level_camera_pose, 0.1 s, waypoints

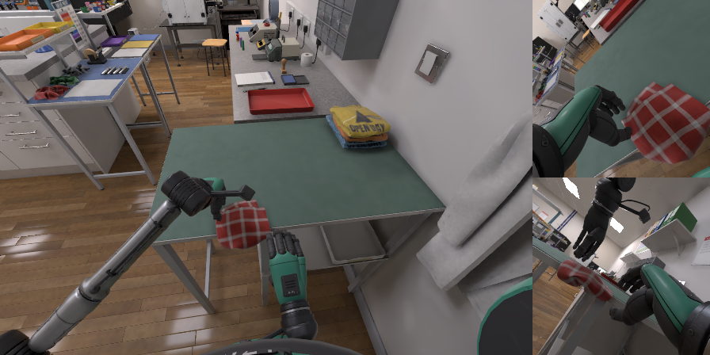R 18 508 243, -15 53 83, -10 -85 52, 44, tips 15 17 124, 21 76 125, 4 76 125, -13 77 121, -27 78 110. L -125 480 338, 0 100 0, 4 0 -100, 35, tips 15 -22 124, 21 -73 125, 4 -73 125, -13 -74 122, -27 -76 109. Base. Head -8 45. Camera 1423, 0 72 69, 100 0 0
R505627311485553583490415552044t500500500i500500500m500500500r500500500l500500500 L469620334500600500504500400035t500500500i500500500m500500500r500500500l500500500 B500500500 E500500

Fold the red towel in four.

R504627311485554583490416553044i500501500l500499500 L469625334500600500503500400038t500502500i500499500 E497500
